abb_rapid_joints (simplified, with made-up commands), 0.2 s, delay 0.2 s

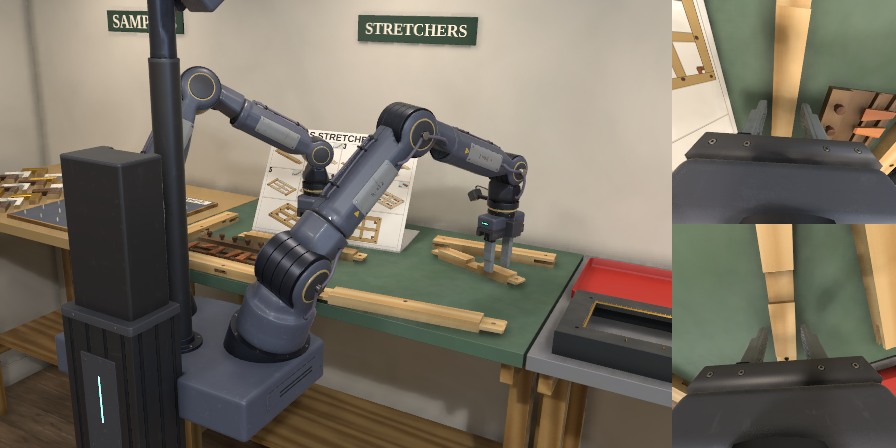R joints 9 38 -24 65 -3 70 -94, 533 -451 32, -1 0 -100, 93 -38 -1, 48. L joints -32 42 1 89 -20 62 -43, 452 -18 32, 0 1 -100, -100 -5 0, 48. Torso joints 453. Base. Camera -885 -812 560, 84 46 -30, 49 -87 2
T_ROB_R: MoveAbsJ [8.6,38.4,-24.1,64.8,-3.5,70.3,-93.8], v10, fine, tool0;
T_ROB_R: g_MoveTo 47.7;
T_ROB_L: MoveAbsJ [-32.0,42.0,1.3,88.6,-20.4,62.3,-42.5], v10, fine, tool0;
T_ROB_L: g_MoveTo 47.8;
Set_torso [453.3];
Set_base [0.0,0.0,0.0];

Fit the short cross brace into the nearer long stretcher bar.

T_ROB_R: MoveAbsJ [9.3,39.3,-23.8,66.0,-3.3,68.0,-93.9], v30, fine, tool0;
T_ROB_L: MoveAbsJ [-31.6,43.3,1.0,89.7,-20.9,59.8,-42.1], v30, fine, tool0;
Set_base [-0.2,0.2,0.0];
